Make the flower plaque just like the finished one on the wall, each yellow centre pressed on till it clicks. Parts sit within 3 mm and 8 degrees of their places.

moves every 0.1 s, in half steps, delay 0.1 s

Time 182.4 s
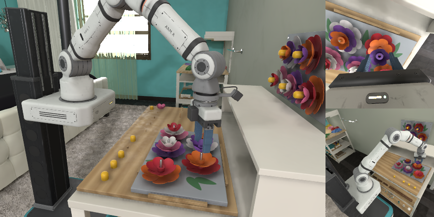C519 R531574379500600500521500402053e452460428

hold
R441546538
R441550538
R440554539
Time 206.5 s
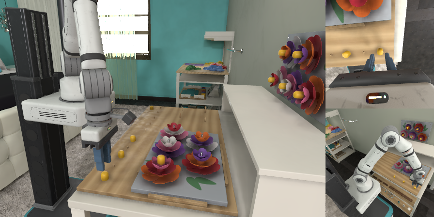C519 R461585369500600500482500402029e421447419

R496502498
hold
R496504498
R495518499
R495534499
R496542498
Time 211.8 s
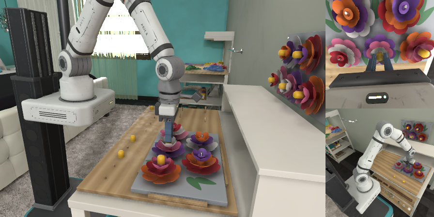C519 R507579400500600500482500402019e442446438

hold
hold
hold
R475510512
hold
R475508512
hold
hold
R475512512
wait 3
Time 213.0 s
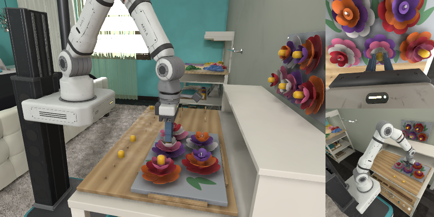C519 R507579400500600500481500402019e442446438

hold
hold
hold
hold
R475512512505500504510
R475512512505500504506
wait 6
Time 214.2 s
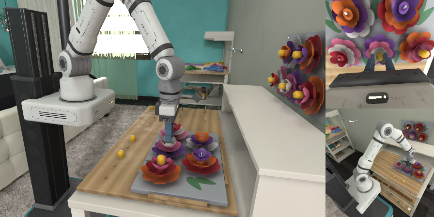C519 R507579399500600500481500402025e442446438

R474506515
R474490515
R466474513
R435478507504500502500
R405490504504500502504
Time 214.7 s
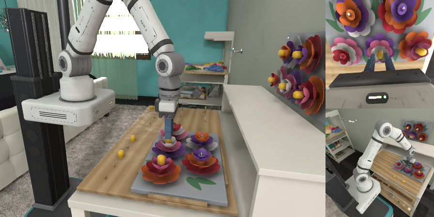C519 R507575400500600500481500402025e439444439

R390498501503500501500
R388502497
R391508498501500502500
R395518498
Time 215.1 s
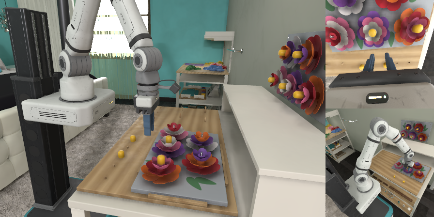C519 R488572399501600500481500402029e428438441

R406534496
R423548494
R450552494
R476544498
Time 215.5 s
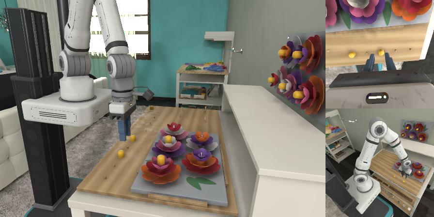C519 R469579399500600499481499402029e423437437

R492526498
hold
hold
R495502499
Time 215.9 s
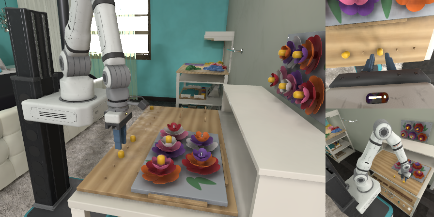C519 R467585398499600499481499402029e425440433

R495516496
R495532496
R495540496503498498500
R494538497
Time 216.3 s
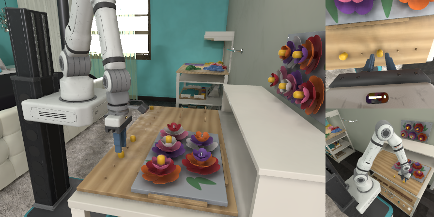C519 R467589398499600500482499402029e427442431

R495524496
R496510498
hold
R496502500501498497480
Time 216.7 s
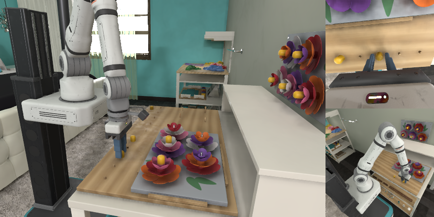C519 R466593398499600500481500402029e430445427

hold
hold
hold
hold
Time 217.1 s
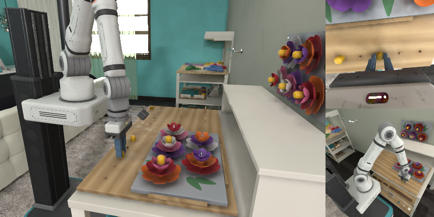C519 R466593398500600499481499402020e430445428

hold
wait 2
R496482498
R496458498
R496430498
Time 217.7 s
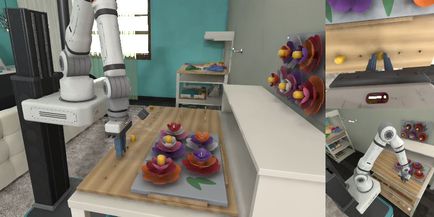C519 R467592398500600500481499402020e429444429

R501414502
R526420517
R552438535
R572462549
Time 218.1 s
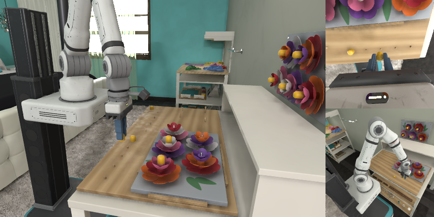C519 R469576400500600499482499402019e421435440

R576478553
R574492557504500500500
R574500561
R573506564503500501500
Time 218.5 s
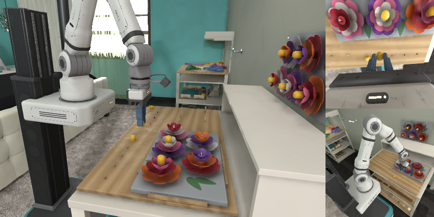C519 R485570412499600500482500402019e425434448

R570510566
R566516566504500502500
R555522563
R533530550
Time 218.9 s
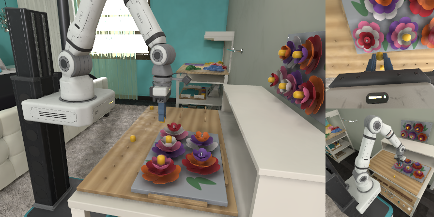C519 R503571424499600500482500402019e434436453

R509536532
R489530518
R476518511503500505500
hold
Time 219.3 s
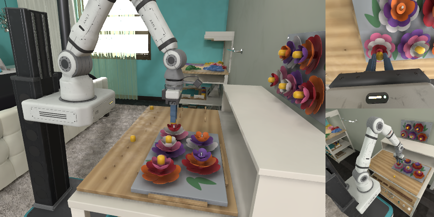C519 R513575430500600500482500402019e441440455

hold
hold
R468516509
R470520508
R471524510
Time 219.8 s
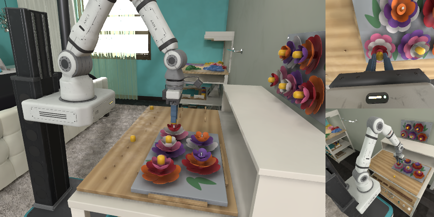C519 R513575430500600500482500402019e441440454

R471524510
R469522511
R468522509
R468522509
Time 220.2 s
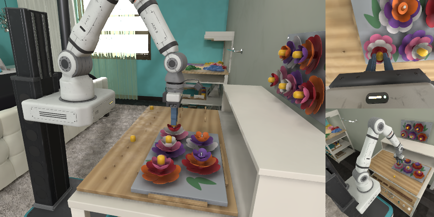C519 R513578430500600500482500402019e443441454

R469524511
R469524511
R469528511
R471512510
